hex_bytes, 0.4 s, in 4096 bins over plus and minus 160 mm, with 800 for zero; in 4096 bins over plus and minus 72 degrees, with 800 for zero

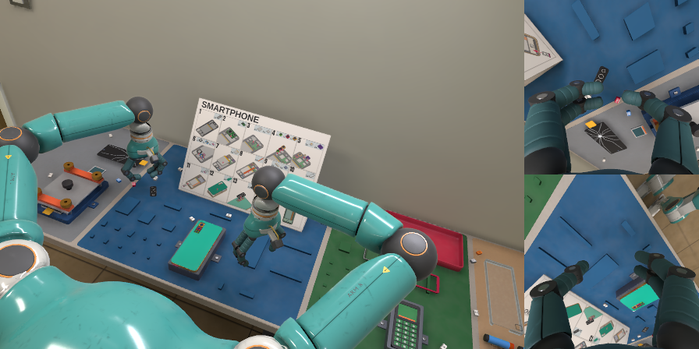R 62 768 603, -1 100 1, -87 0 -49, 65, tips 0 -42 146, 12 40 146, -12 40 146. L -281 805 893, -3 100 -1, -81 -3 -59, 23, tips 0 22 130, 12 -18 131, -12 -18 131. Base. Camera 881, 6 65 76, 100 -9 0

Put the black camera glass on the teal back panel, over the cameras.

93672875E8037FE83F7BE8008008008008008008008008007AA6EF9848097F9A57D8B8008047E880080E7F180081B7F1800800800
